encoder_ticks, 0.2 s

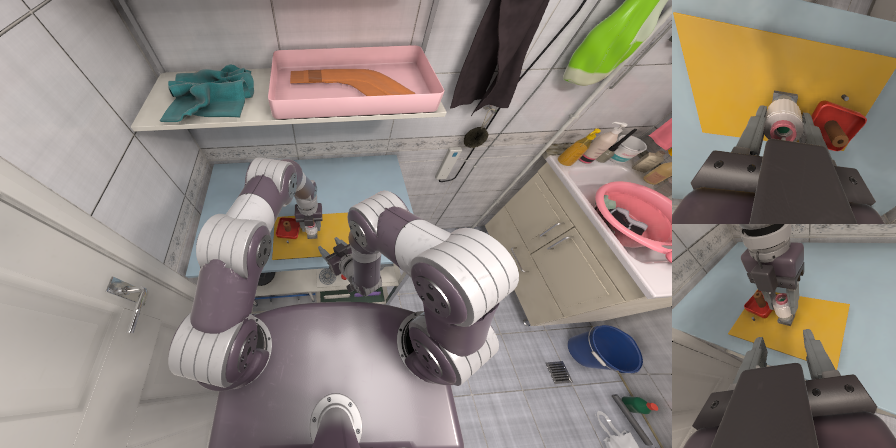R joints -31 23 81 87 0 -69 1, 389 11 964, 73 44 -52, 52 -86 -1, 54. L joints -13 61 25 64 0 30 -165, 513 85 890, -1 0 -100, -4 100 0, 48. Torso joints 856. Base. Camera 12 -1 1717, 53 -1 -85, -2 -100 0
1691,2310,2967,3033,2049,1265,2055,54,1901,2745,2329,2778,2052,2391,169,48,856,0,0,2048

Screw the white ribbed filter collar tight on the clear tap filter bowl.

1691,2311,2972,3026,2048,1265,2055,54,1901,2753,2319,2784,2052,2389,134,38,858,0,0,2048
